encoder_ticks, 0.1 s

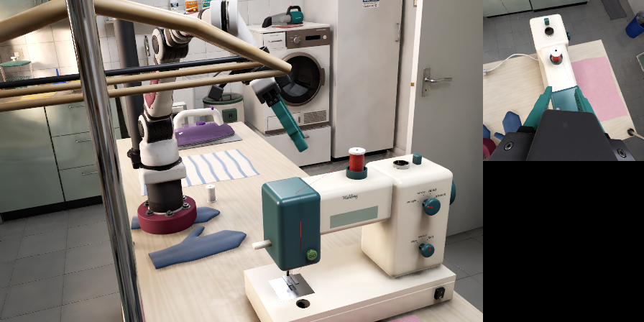R joints 79 33 51 -4 97 -90, 197 -499 1268, 46 -17 -87, -33 -94 1, 46. Camera -126 -1206 1527, 27 89 -36, 95 -31 -6
2951,2429,2629,1999,3147,1021,46

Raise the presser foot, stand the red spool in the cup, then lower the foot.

3023,2449,2638,1996,3200,869,46
